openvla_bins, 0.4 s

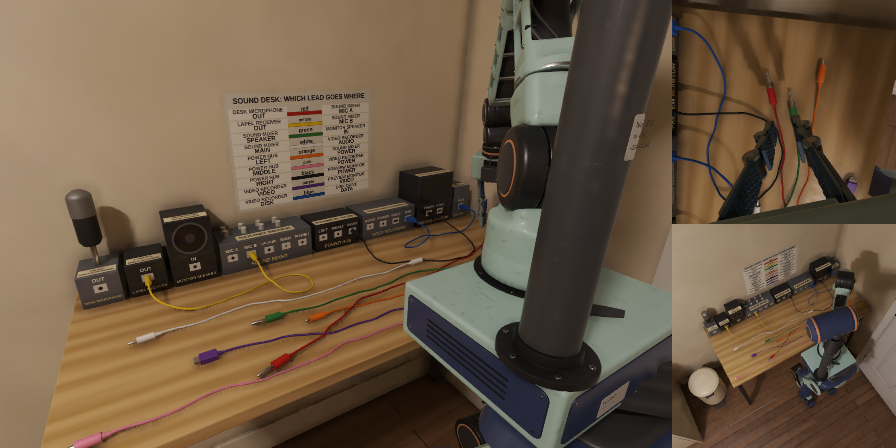R 405 -11 960, 12 87 48, 77 22 -60, 25. Base. Camera 437, -2 -93 -36

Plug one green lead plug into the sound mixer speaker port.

139 128 127 127 137 131 46 128 128 128
